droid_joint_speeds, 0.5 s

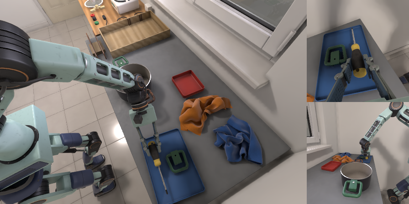R joints 24 47 22 104 -73 68 -34, 471 -255 57, -15 -70 -70, -98 20 2, 32. Torso joints 329. Base. Camera 436 -413 680, 20 49 -85, 87 -49 -7

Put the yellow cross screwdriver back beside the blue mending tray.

[-0.01, 0.03, -0.02, 0.00, -0.02, -0.01, 0.04, 1.00, 0.000, 0.000, 0.000, 0.000]
